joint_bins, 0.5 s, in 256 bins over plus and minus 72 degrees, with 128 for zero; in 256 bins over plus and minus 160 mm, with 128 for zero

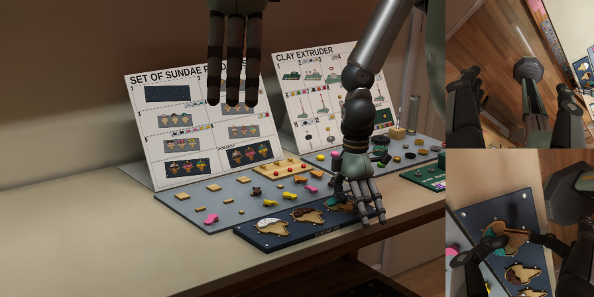R joints 29 96 -94 120 -28 -20 -17, 175 -468 22, -1 3 -100, -46 89 3, 34, tips 0 -28 128, 23 96 135, 0 24 130, -23 96 135. L joints 152 32 -127 114 -72 47 -108, 449 186 507, 0 0 -100, 0 -100 0, 126, tips 0 76 145, 23 -74 147, 0 -74 147, -23 -74 147. Torso joints 811. Base. Camera 434 1120 765, 3 -93 -36, -100 -4 4

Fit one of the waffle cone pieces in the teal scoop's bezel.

129 132 130 133 126 128 129 71 128 129 129 128 131 126 128 129 128 128 132 126 128 128 128 128 128 128 128 255 128 128 128 128 128 128 128 128 128 128 128 128 128 128 128 128
